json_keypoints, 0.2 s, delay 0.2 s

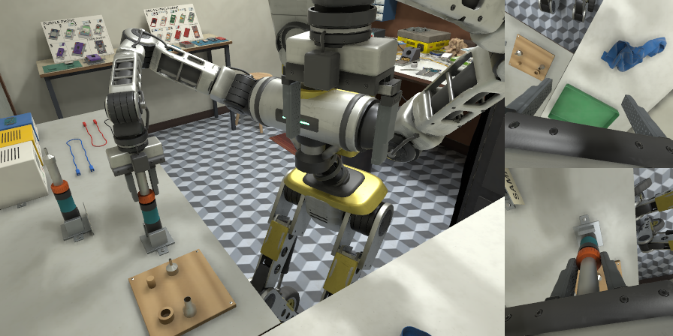R 402 -218 149, 0 0 -100, -94 33 0, 36. L 380 244 409, 0 0 -100, 0 100 0, 110. Base. Camera 745 444 614, -63 -59 -51, -66 75 -5
{"right": {"points": [401.8, -218.5, 269.5, 428.4, -227.4, 149.4, 375.2, -208.9, 149.5]}, "left": {"points": [380.2, 244.0, 528.5, 380.1, 309.1, 408.6, 380.2, 179.1, 408.5]}, "base": [0.0, 0.0, 0.000]}

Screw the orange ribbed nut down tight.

{"right": {"points": [402.0, -218.2, 269.3, 436.7, -226.3, 149.3, 367.2, -209.8, 149.3]}, "left": {"points": [380.1, 244.0, 528.6, 380.0, 309.0, 408.6, 380.1, 179.0, 408.6]}}
